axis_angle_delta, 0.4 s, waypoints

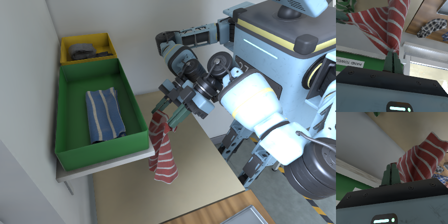R 495 -35 1056, 78 11 -62, -55 58 -59, 2. L 491 121 1139, 68 0 -73, 0 100 0, 2. Base. Camera 669 521 1553, -29 -71 -65, -93 36 1

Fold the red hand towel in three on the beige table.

right position: 0.2 -2.0 3.0; rotation: -0.87 0.20 0.46 15.1; gripper: 0.3
left position: 0.3 -0.1 -1.7; rotation: 0.68 -0.52 0.52 0.1; gripper: 0.0
base: 0.0 -0.1 0.0
